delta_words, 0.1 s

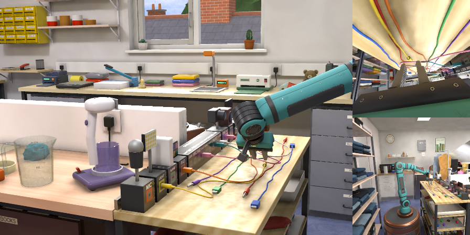R 270 420 1440, 28 70 65, -92 1 39, 26. Base. Camera 471, 0 19 98, 100 3 0

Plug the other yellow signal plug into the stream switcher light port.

R right 13 down 9 away 12 ccw 6 close 9
